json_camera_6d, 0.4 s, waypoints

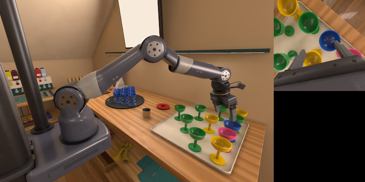R 454 119 633, 36 87 33, 15 29 -94, 87. Base. Camera 445, -2 -95 -30
{"arm": {"position": [0.454, 0.119, 0.633], "rotation": [0.921, -0.388, 0.029, 0.153, 0.294, -0.943], "gripper": 0.087}, "base": [0.000, 0.000, 0.000]}

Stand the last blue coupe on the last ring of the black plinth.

{"arm": {"position": [0.480, 0.131, 0.602], "rotation": [0.926, -0.377, 0.007, 0.128, 0.295, -0.947], "gripper": 0.087}, "base": [0.000, 0.000, 0.000]}
